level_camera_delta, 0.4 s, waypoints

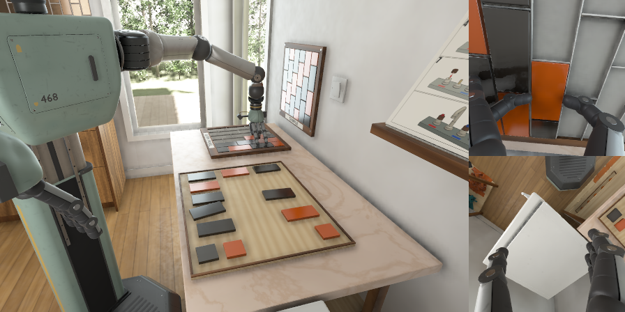R -238 230 213, 0 100 0, 50 0 87, 126, tips 0 -75 145, 23 74 147, 0 74 147, -23 74 147. L 104 500 1247, 1 100 -3, -25 3 97, 45, tips 0 33 130, 23 -101 131, 0 -30 130, -23 -101 131. Base. Camera 520, 0 44 90, 100 0 0

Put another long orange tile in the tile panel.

R500500500500500500500 L501483496500500500507t500502500i500498498m500496501r500498499 B500500500
